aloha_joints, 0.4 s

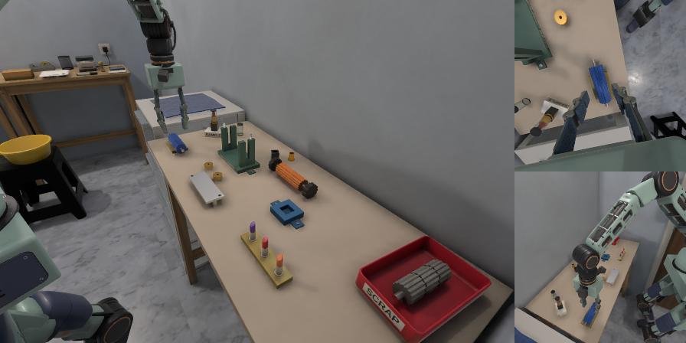R joints -1 44 33 89 -28 55 -25, 533 225 88, 0 0 -100, -93 37 0, 53. Torso joints 369. Base. Camera 94 -440 388, 68 50 -54, 60 -80 1
[-0.024, 0.770, 0.584, 1.556, -0.484, 0.959, -0.430, 0.39, 0.369, 0.000, 0.000, 0.000]

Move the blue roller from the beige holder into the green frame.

[-0.023, 0.789, 0.580, 1.572, -0.502, 0.928, -0.415, 0.39, 0.370, 0.000, 0.000, 0.000]
